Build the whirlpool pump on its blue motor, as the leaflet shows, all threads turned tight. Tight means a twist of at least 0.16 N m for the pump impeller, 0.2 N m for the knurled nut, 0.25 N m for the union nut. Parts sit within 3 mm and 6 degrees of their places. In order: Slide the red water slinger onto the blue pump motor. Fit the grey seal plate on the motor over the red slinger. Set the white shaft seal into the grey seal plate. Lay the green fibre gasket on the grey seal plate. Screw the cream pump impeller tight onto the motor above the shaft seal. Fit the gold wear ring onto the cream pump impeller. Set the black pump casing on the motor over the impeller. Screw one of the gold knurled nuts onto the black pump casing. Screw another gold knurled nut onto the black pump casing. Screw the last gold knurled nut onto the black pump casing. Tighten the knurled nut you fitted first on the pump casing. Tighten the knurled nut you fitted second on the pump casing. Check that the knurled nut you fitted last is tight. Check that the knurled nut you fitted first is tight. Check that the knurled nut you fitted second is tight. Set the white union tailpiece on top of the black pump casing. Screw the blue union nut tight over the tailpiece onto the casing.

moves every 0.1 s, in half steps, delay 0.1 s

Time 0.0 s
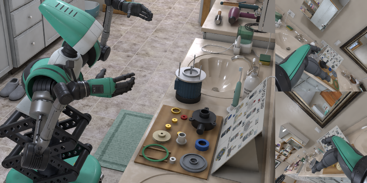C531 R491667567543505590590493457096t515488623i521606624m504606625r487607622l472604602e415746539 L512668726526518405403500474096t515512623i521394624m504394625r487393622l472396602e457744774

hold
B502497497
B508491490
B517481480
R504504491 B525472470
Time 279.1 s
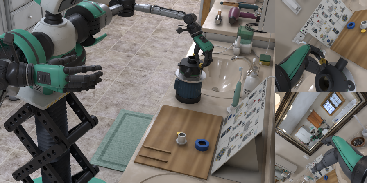C531 R472618490573504568568493427096t515488623i521606624m504606625r487607622l472604602e386694502 L588707675500600500440500580016t515469624i524438625m505437625r490458557l478458551e496655719

L500500500499612502500r500498499
L500500500499614502500
L499498502499610502500
L499498502500602500500
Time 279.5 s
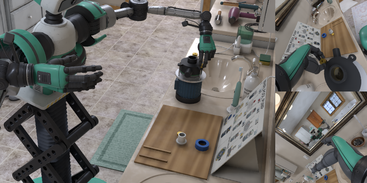C531 R472618490573504568568493427096t515488623i521606624m504606625r487607622l472604602e386694502 L588708675500600500505501600016t515469624i524438625m505437625r490457556l478458551e509655709

L500498500500572500500
L498498499502534501500
L497498501502510501500
hold
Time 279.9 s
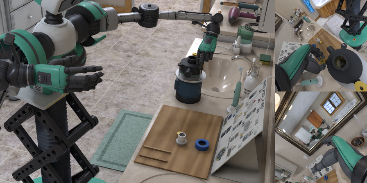C531 R472618489573504568568493427096t515488623i521606624m504606625r487607622l472604602e386694502 L588708675500600499545501589016t516470624i524438625m505438625r490457556l478458551e521656691

hold
L500498500502492501500t500483495i498508498m500508497
L499498502502480501500t500492498i499504499m500503499e483492528
L499500502503446499500t501500500i500499500m500499500
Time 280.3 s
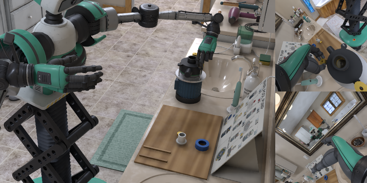C531 R472618490573504568568493427096t515488623i521606624m504606625r487607622l472604602e386694502 L588708675499600499543501590017t515470624i524438625m505438625r490457556l478458551e521656691

L497502501501412498500t500501500
L497500501501388498500t501502500i500499500m500499500
L497500501501382498500t501502500i500498500m500498500
L498498499499386497500t501503500i500496500m500497500
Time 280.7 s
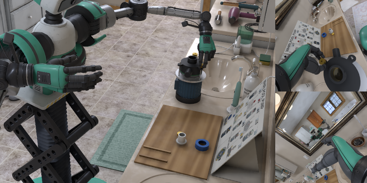C531 R472618490573504568568493427096t515488623i521606624m504606625r487607622l472604602e386694502 L588708675499600501483499599021t515472624i525436625m505435626r490457556l478458551e509655709

L499498497499392497500t500503500i500495500m500495499r500502504l501502502
L501498498499396497500t500503500i499496500m501496499r500501503l500501503
L501498498500400496500r500502507l501502505
L501498498500404496500t500501500m501500500r500500504l500501503
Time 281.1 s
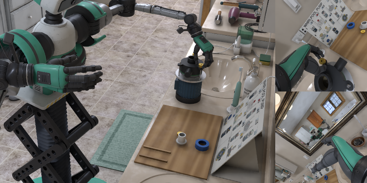C531 R472618490573504568568493427096t515488623i521606624m504606625r487607622l472604602e386694502 L588708675498600500420499561030t515475624i524431625m506430625r490458559l478459553e494655721

L502496496501404498500i500499500r500501502
L502496496501404498500r500500502l500500502
L503498499502400496500
L503498499503390497500r500500502
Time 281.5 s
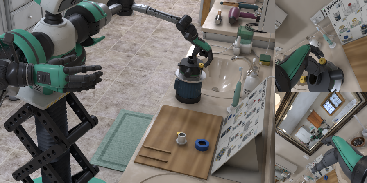C531 R472618490573504568568493427096t515488623i521606624m504606625r487607622l472604602e386694502 L588708675499600499400499498031t515476624i524430625m507430625r490459563l478461557e492654722

L503498499503384499500r500500502l500500502
L503496497503380499500e579502439
L503498497503380499500
L506494496504380500500r500501501e581494415
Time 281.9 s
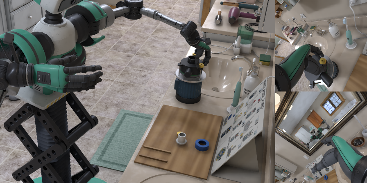C531 R472618490573504568568493427096t515488623i521606624m504606625r487607622l472604602e386694502 L588708675500600498433499426031t515476624i524430625m507430625r490459565l478461559e503655714

L503500497504382502500
L504494495504382500500
L502498496502410501500
L499498497502454501500
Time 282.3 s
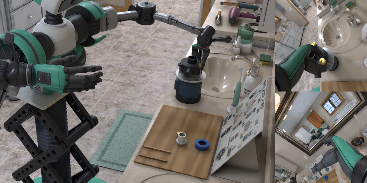C531 R472618490573504568568493427096t515488623i521606624m504606625r487607622l472604602e386694502 L589708674500600499508499400031t515476624i524430625m507430625r490460566l478460559e518655697

hold
hold
hold
L499500502500502500500t500496500i500504500m500504500
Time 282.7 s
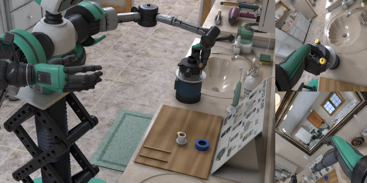C531 R472618490573504568568493427096t515488623i521606624m504606625r487607622l472604602e386694502 L589708674500600500519500402031t515476624i524430625m507430625r490460566l478460559e521656692

L498500504500504500500
L498500505500508500500t500496500i500504500m500504500
L498500504500510500500t500497500i500504500m500504500
L499500502500518500500t499497500i500504500m500504500
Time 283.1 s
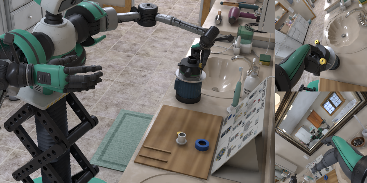C531 R472618490573504568568493427096t515488623i521606624m504606625r487607622l472604602e386694502 L588708675500600500515500401023t516472624i524434625m507434625r490460566l478460559e520656693

L500500500500530500500t499501500i500504500m500505500
L500500500499562502500i500505500m500499500e471490546
L498500499497594501500t500493498i499503499m500503499r500500499l501500500
L498500499497612501500t501485496i499505498m500505497r500500497l501500498
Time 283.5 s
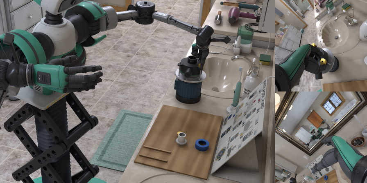C531 R472618490573504568568493427096t515488623i521606624m504606625r487607622l472604602e386694502 L589708675499600500474499404021t515472624i524437626m507436625r490460566l478460559e514655702

L496500498498614499500t502480494i498508497m499509497
L498500499498614499500t502481494i498510497m499509497r500500497l501500497
L498500499498616499500r500500497
L497500501499616502500t501482495r500500497l500500498
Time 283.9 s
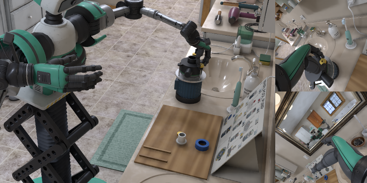C531 R472618490573504568568493427096t515488623i521606624m504606625r487607622l472604602e386694502 L588708675500600500417499443017t516469624i523437625m506437625r490460563l479460557e504655714

L497500501497614501500r500500497l500500498
L498500499497606501500t500483494i499511496r500500497l500500498
L498502499496600498500
L498502499497596501500t499483494m500509496r500499498l500499498
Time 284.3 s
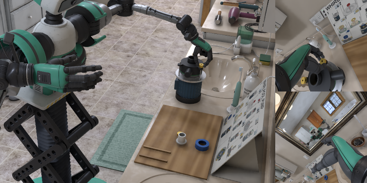C531 R472618490573504568568493427096t515488623i521606624m504606625r487607622l472604602e386694502 L588708675499600501402499517017t516469624i524437625m505437625r490460559l479460554e492655722

L497500501497594501500
L499500502497594501500
L499500502497600501500r499499499l500499498
L499500502499606502500
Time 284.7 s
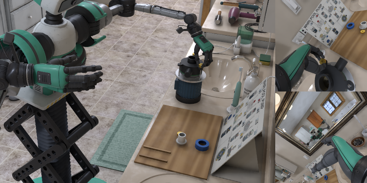C531 R472618490573504568568493427096t515488623i521606624m504606625r487607622l472604602e386694502 L588708675499600500440500580017t515469624i524437625m505437625r490459558l478459552e496655719

L500500500500612500500e580498437
L500500500498614499500r500499499
L502498501500610500500
L502498501499602502500e591500376
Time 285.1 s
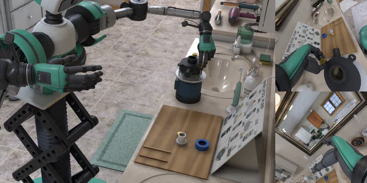C531 R472618490573504568568493427096t515488623i521606624m504606625r487607622l472604602e386694502 L588708675500600499505501600017t515469624i524438625m505437625r490458557l478459551e509655709

L500498500502572501500
L500496500502534501500
L498496499502510501500
hold
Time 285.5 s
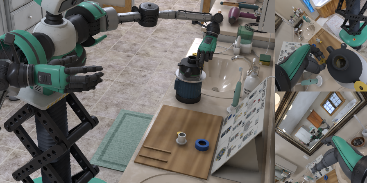C531 R472618490573504568568493427096t515488623i521606624m504606625r487607622l472604602e386694502 L588708675500600499545501589017t516469624i524438625m505437625r490458556l478459551e521655691

Lt500484495i498508498m500508497r500499499
L498498499502494501500t500493498i499504499m500504499r500499500
L498498499500488500500t500501500i500500499m500499500r500501500
L500500500501460498500i500499500r500501500
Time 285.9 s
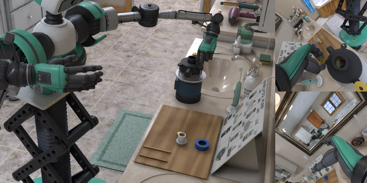C531 R472618490573504568568493427096t515488623i521606624m504606625r487607622l472604602e386694502 L588708675499600500543501590018t516470624i524437625m505437625r490457556l478459551e521655691

L499502502501422498500t500501500i500498500m500498500
L497500501501394498500t500501500i500498500m500497500
L496500500500382500500t501503500i500496500m500496500
L496498498498384499500m500496500
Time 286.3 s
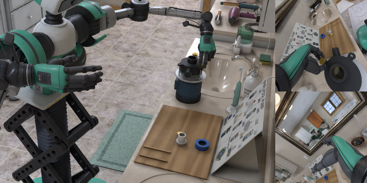C531 R472618490573504568568493427096t515488623i521606624m504606625r487607622l472604602e386694502 L588708675499600501489499599023t515472624i524435625m505434625r490458556l478459551e510655707

L499498497499390497500t500502500m500498500
L501500498499396497500t500501500i500499500m500499500r500501504l500500503
L501500498501400498500t499501500i500499500m501499500r500501503l500501503
L500498500501404498500i500499500r500501507l501502506
